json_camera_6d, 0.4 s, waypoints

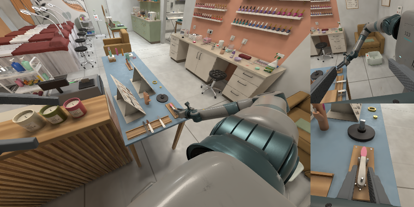R 195 59 941, -33 -9 94, 91 -30 29, 25. L -269 35 250, 89 4 45, 34 61 -72, 128. Base. Camera 780, 0 -69 -72
{"right": {"position": [0.195, 0.059, 0.941], "rotation": [-0.250, -0.951, -0.182, 0.911, -0.295, 0.289], "gripper": 0.025}, "left": {"position": [-0.269, 0.035, 0.250], "rotation": [0.300, -0.794, -0.529, 0.341, 0.607, -0.718], "gripper": 0.128}, "base": [0.000, 0.000, 0.000]}

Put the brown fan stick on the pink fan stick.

{"right": {"position": [0.073, 0.125, 0.860], "rotation": [-0.256, -0.950, -0.180, 0.908, -0.300, 0.293], "gripper": 0.025}, "left": {"position": [-0.270, 0.035, 0.249], "rotation": [0.300, -0.793, -0.530, 0.341, 0.608, -0.717], "gripper": 0.128}, "base": [0.000, 0.000, 0.000]}
